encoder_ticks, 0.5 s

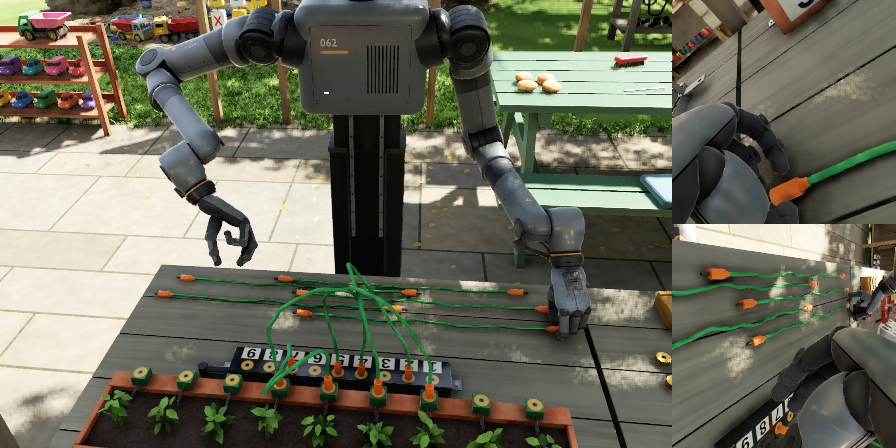R joints -22 73 -7 134 82 -43 -100, 422 -261 159, 65 4 -76, -31 92 -22, 30, tips 17 24 124, 26 70 125, 6 70 125, -13 40 67. L joints -17 14 9 103 18 -52 -2, 431 430 8, -1 0 -100, -99 -16 1, 12, tips 17 -27 108, 26 -66 109, 6 -44 75, -13 -40 66. Torso joints 754. Base. Camera 1343 85 879, -82 -10 -56, -10 99 -4
1801,2876,1967,3572,2982,1555,914,30,17,24,124,26,70,125,6,70,125,-13,40,67,1851,2206,2156,3217,2251,1461,2020,12,17,-27,108,26,-66,109,6,-44,75,-13,-40,66,754,0,0,2048

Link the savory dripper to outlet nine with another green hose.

1806,2875,1963,3571,2979,1554,916,30,17,24,123,25,70,125,6,70,125,-13,40,67,1860,2204,2156,3185,2261,1482,2005,10,17,-29,108,26,-64,109,6,-44,75,-13,-41,66,754,0,0,2048
